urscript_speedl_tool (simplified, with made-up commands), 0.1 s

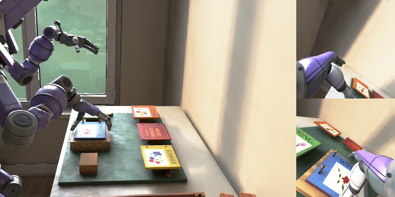R -209 562 1283, 5 100 3, 99 -5 15, 96, tips 15 -28 114, 21 120 115, 4 121 116, -13 120 113. L -300 315 1740, 62 45 -65, -72 0 -69, 96, tips 15 12 123, 21 -106 124, 4 -106 125, -13 -107 122. Base. Camera 625, 1 31 95, 100 -5 0

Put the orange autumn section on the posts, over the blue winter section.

right: speedl(in_tool([0.009, 0.014, -0.104, 0.00, 0.00, 0.00]), a=5)
right: rq_move(0)
right: set_thumb([0.000, 0.000, 0.000])
right: set_index([0.000, 0.000, 0.000])
right: set_middle([0.000, 0.000, 0.000])
right: set_ring([0.000, 0.000, 0.000])
left: speedl(in_tool([0.000, 0.000, 0.000, 0.00, 0.00, 0.00]), a=5)
left: rq_move(0)
left: set_thumb([0.000, 0.000, 0.000])
left: set_index([0.000, 0.000, 0.000])
left: set_middle([0.000, 0.000, 0.000])
left: set_ring([0.000, 0.000, 0.000])
set_base([0.000, 0.000, 0.00])
